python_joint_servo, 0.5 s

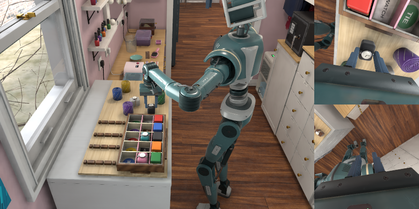R joints 169 46 -121 96 -35 115 -132, 289 -250 426, 1 0 -100, -1 -100 0, 30. L joints 78 87 -77 121 -90 91 -27, 344 389 59, 0 0 -100, 87 50 -1, 40. Torso joints 490. Base. Camera -217 1388 843, 39 -73 -56, -89 -47 0
right.servo_j([2.952, 0.795, -2.110, 1.668, -0.620, 2.015, -2.297])
right.gripper.move(0.030)
left.servo_j([1.356, 1.527, -1.344, 2.110, -1.568, 1.589, -0.468])
left.gripper.move(0.040)
torso.move(0.490)
base.move(0.000, 0.000, 0.000)

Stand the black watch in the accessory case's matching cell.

right.servo_j([2.953, 0.796, -2.110, 1.668, -0.620, 2.014, -2.297])
left.servo_j([1.397, 1.525, -1.293, 2.105, -1.519, 1.668, -0.468])
left.gripper.move(0.035)
